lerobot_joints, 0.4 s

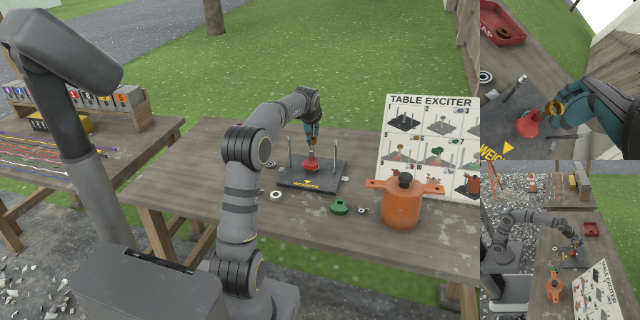R joints -5 22 -12 79 11 43 -11, 604 -23 965, 0 0 -100, 100 0 0, 27, tips 13 19 105, 19 58 105, 5 59 105. Torso joints 428. Base. Camera -334 -270 1532, 73 41 -54, 41 -90 -13
{"j1.pos": -4.5, "j2.pos": 22.2, "j3.pos": -12.3, "j4.pos": 79.2, "j5.pos": 11.5, "j6.pos": 42.8, "j7.pos": -11.1, "grip.pos": 33, "thumb_x.pos": 13.3, "thumb_y.pos": 19.1, "thumb_z.pos": 104.5, "index_x.pos": 19.5, "index_y.pos": 58.3, "index_z.pos": 105.2, "middle_x.pos": 5.0, "middle_y.pos": 58.5, "middle_z.pos": 105.0, "t1.pos": 427.9, "forward.pos": 0.0, "left.pos": 0.0, "turn_left.pos": 0.0}

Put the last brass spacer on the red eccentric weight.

{"j1.pos": -4.5, "j2.pos": 23.2, "j3.pos": -11.7, "j4.pos": 84.6, "j5.pos": 12.0, "j6.pos": 36.5, "j7.pos": -11.5, "grip.pos": 15, "thumb_x.pos": 15.0, "thumb_y.pos": 38.1, "thumb_z.pos": 99.5, "index_x.pos": 18.4, "index_y.pos": 49.1, "index_z.pos": 102.6, "middle_x.pos": 4.9, "middle_y.pos": 50.6, "middle_z.pos": 102.5, "t1.pos": 427.9, "forward.pos": 0.1, "left.pos": 0.0, "turn_left.pos": 0.0}
